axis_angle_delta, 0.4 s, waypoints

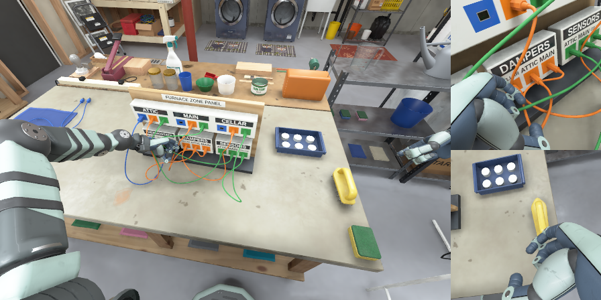R 466 -331 348, -20 79 -58, 59 -38 -72, 20, tips 14 17 90, 14 62 91, 5 37 63, -8 34 55. L 562 292 100, -14 -55 -83, -97 25 0, 20, tips 14 -17 90, 14 -61 92, 5 -36 62, -9 -34 55. Base. Head 10 49. Camera 132 15 678, 65 11 -75, 17 -99 0

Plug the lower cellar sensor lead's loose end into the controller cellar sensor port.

right position: 0.0 -0.2 0.0; gripper: 2.0; thumb: 0.0 0.0 0.0; middle: 0.0 0.0 0.0; ring: 0.0 0.0 0.0
left position: 0.0 -0.1 0.1; gripper: 1.9; thumb: 0.0 0.0 0.0; index: 0.0 0.0 0.0; middle: 0.0 0.0 0.0; ring: 0.1 0.0 0.1
base: 0.0 0.0 0.0
head: 11.7 -0.7
